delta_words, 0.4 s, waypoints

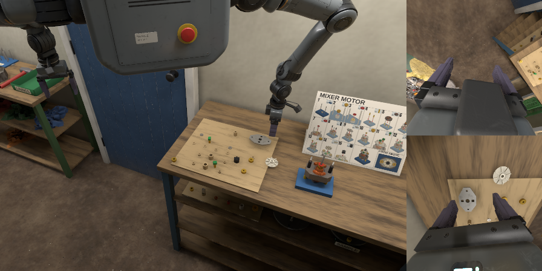R 310 854 1034, 0 100 0, -25 0 -97, 81. L -564 610 971, 0 100 0, 98 0 22, 94. Base. Camera 995, -1 66 76, 100 1 0

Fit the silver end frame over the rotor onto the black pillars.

R left 38 down 76 away 44 cw 9 L right 0 B500500500
